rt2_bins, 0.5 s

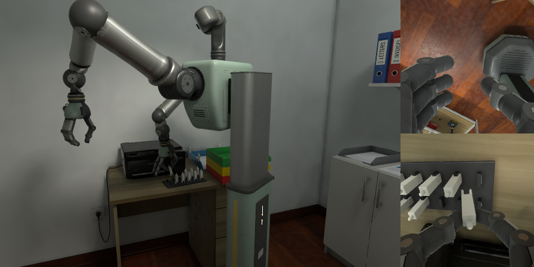R 421 -46 114, 5 -24 -97, 41 89 -20, 6, tips 0 -11 142, 23 91 139, 0 13 147, -23 89 139. L 376 467 370, -1 0 -100, 0 -100 0, 31, tips 0 25 145, 23 -23 146, 0 -24 147, -23 -23 146. Base. Camera -594 919 582, 62 -76 -19, -77 -63 -1

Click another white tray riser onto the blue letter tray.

0 123 61 181 133 125 125 255 128 128 128 128 125 130 128 128 128 128 125 130 128 128 128 128 128 128 193 128 128 128 128 128 128 128 128 128 128 128 128 128 128 128
